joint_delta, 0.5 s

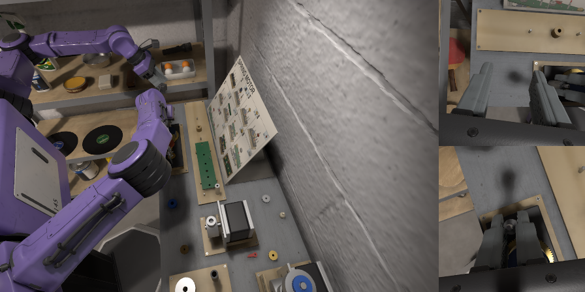R joints 101 -13 66 71 84 47 12, 482 245 88, 24 45 -86, 88 -47 0, 15. L joints 123 84 61 115 72 73 -15, 523 344 188, 45 -22 -86, -43 -90 0, 44. Torso joints 779. Base. Camera 374 -417 721, 29 54 -79, 87 -49 -2

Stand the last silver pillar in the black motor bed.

R512503509503509517494512 B500500500
